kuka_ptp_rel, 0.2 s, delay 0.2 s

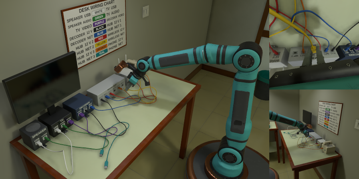R joints 33 1 111 9 37 -16, 655 -362 99, 49 -20 -85, 39 92 1, 15. Base. Camera 723 928 915, -8 -84 -54, -100 9 0

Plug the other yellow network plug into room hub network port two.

PTP_REL {A1 -0.65, A2 2.14, A3 -1.46, A4 -5.58, A5 -0.09, A6 9.47}
GRIP(0.0)
